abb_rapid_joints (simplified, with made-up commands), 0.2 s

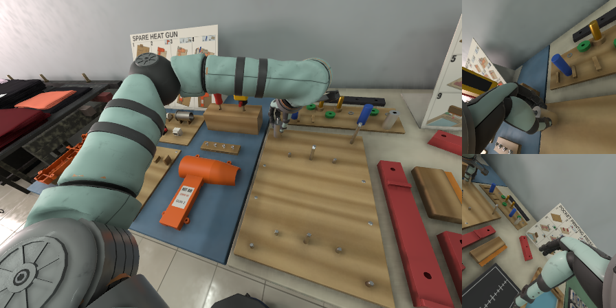R joints 108 91 -62 106 125 -89 51, 540 -273 1085, 0 0 -100, 94 34 0, 81, tips 13 -10 103, 18 89 104, 3 90 105. L joints 109 58 -88 97 112 -122 158, 598 220 901, -4 3 -100, -57 -82 0, 15, tips 13 -24 105, 20 -51 105, 5 -53 105. Torso joints 142. Base. Head 36 35. Camera 203 51 1249, 49 49 -72, 57 -81 -16
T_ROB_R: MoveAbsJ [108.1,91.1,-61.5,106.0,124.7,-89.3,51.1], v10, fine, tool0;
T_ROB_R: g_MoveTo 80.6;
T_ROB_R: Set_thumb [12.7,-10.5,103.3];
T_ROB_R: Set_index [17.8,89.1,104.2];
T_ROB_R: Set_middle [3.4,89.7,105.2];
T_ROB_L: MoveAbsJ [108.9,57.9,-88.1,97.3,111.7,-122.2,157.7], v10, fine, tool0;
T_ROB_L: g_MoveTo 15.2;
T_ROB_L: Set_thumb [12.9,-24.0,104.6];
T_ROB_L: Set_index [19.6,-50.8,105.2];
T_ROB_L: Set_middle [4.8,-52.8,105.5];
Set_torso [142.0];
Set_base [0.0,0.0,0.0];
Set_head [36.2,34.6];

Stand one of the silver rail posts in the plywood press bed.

T_ROB_R: Set_thumb [12.6,-10.3,103.3];
T_ROB_R: Set_index [17.8,89.0,104.3];
T_ROB_R: Set_middle [3.4,89.6,105.3];
T_ROB_L: MoveAbsJ [108.7,57.9,-88.1,97.3,111.5,-122.0,157.7], v10, fine, tool0;
T_ROB_L: g_MoveTo 7.6;
T_ROB_L: Set_thumb [12.8,-27.1,103.5];
T_ROB_L: Set_index [19.6,-49.9,105.2];
T_ROB_L: Set_middle [4.8,-50.9,104.5];
